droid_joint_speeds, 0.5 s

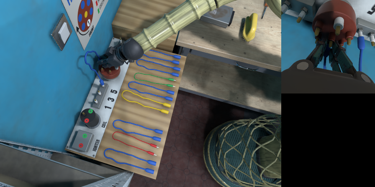R joints 115 24 40 75 -99 -36 70, 1058 -232 131, 66 -9 -75, 14 99 0, 17. Torso joints 583. Camera 827 220 953, 4 -36 -93, -99 -15 2

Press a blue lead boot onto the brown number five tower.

[0.02, 0.02, 0.03, 0.01, 0.01, -0.03, -0.03, 1.00, 0.002]
